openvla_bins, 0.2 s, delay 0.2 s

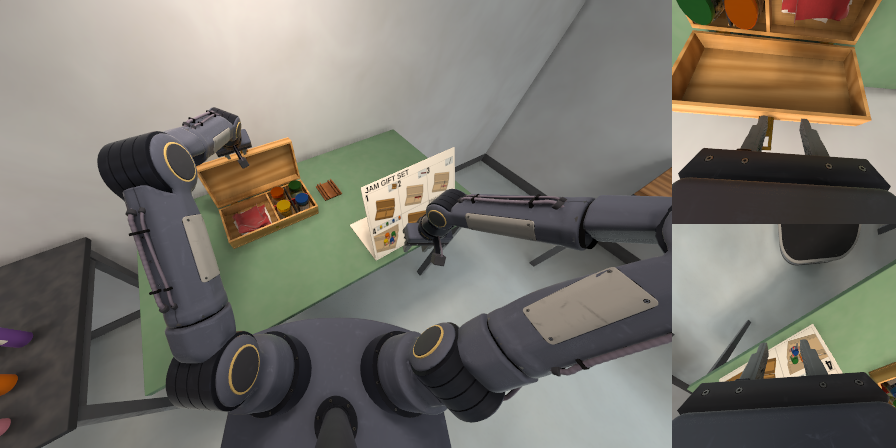R 240 72 677, 0 47 89, -100 1 0, 45. L -360 -254 806, -28 4 96, -88 39 -27, 46. Base. Head 0 55. Camera 789, 0 -57 -82

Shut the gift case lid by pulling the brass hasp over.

128 128 128 128 128 128 105 131 116 124 135 125 130 107 128 128 128 128 128
